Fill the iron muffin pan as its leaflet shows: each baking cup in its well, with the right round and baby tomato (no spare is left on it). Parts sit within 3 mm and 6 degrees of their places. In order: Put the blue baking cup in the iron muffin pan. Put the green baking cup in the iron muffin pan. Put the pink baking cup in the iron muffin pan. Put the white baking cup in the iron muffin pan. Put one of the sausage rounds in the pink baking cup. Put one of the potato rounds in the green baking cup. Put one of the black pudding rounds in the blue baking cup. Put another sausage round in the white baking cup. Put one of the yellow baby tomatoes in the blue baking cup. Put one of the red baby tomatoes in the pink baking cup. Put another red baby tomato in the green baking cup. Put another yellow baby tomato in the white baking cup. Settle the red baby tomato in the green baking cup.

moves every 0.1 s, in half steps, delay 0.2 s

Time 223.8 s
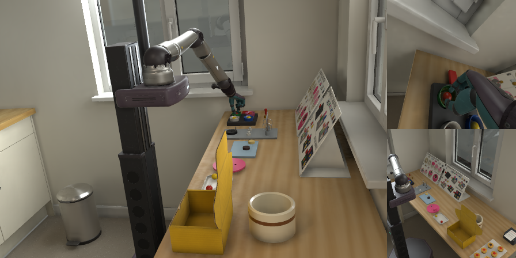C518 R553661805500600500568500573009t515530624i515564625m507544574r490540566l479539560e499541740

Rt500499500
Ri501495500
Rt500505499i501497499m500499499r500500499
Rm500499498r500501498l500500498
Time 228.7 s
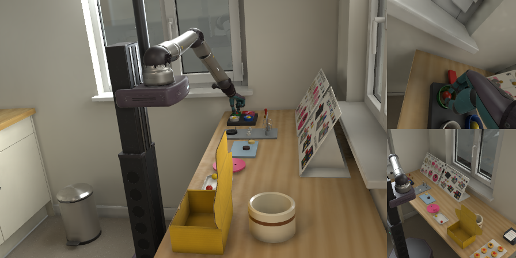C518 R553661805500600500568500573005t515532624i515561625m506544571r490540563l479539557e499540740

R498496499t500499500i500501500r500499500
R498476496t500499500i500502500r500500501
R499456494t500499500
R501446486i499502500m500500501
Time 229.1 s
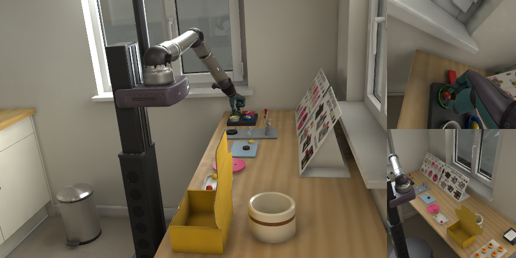C518 R553660805500600500569500573007t515531624i516562625m506544571r490540563l479539557e499540740

R503450477t500499500m500500502r500500501l500500501
R503466477i500501500m500500502r500500502l500500502
Rt500499500m500500502
hold
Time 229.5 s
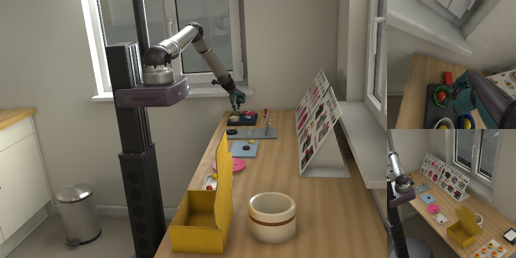C518 R554652802500600500568500573008t515530624i515564625m506543573r491540565l479539559e500532738

Rl500500501
hold
hold
R499478494
R504458488
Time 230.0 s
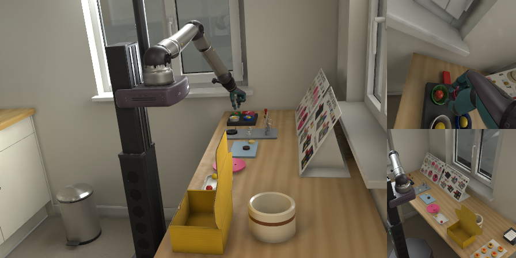C518 R554652801500600500568500573009t515530624i515564625m506543574r491540565l479539560e500531738

R515432471r500500501
R530418450
R544416425
R555422408
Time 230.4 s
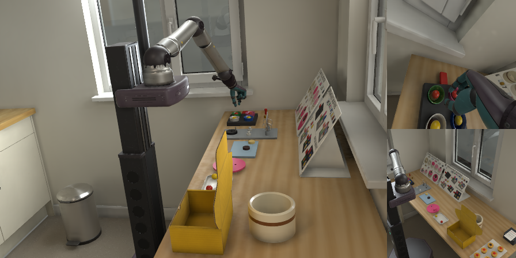C518 R556644798500600500569500573009t515530624i515564625m506543574r491540566l479539560e502523734

R556436404
R555452408
R545472424
R536490439
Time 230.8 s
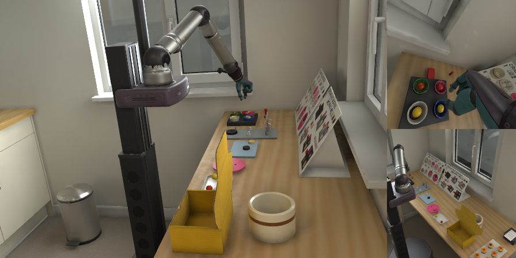C518 R566633783500600500569500573009t515530624i515564625m506543574r491540566l479539560e511512722

R521498461
hold
hold
hold
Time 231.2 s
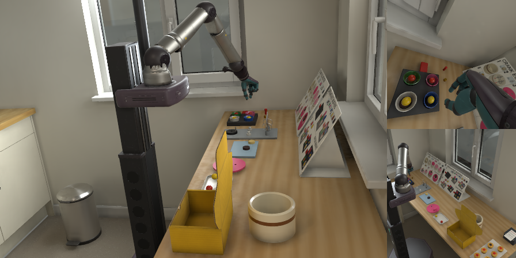C518 R570632777500600500568500573009t515530624i515564625m506543574r491540566l479539560e516510715

hold
hold
hold
hold
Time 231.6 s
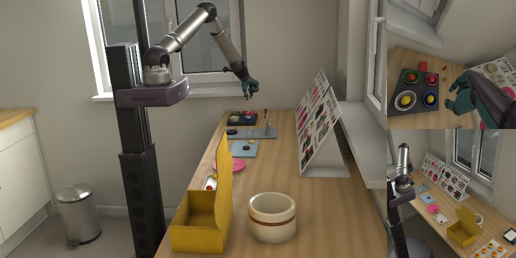C518 R570632776500600500568500573009t515530624i515564625m506543574r491540566l479539560e517510715

hold
hold
hold
hold
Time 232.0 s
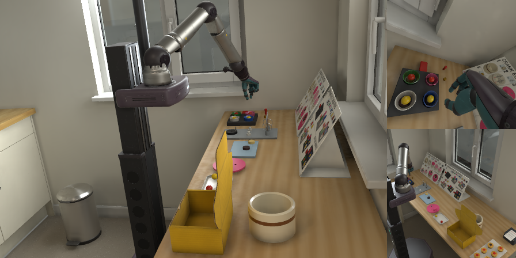C518 R570632776500600500568500573009t515530624i515564625m506543574r491540566l479539560e517510715

done
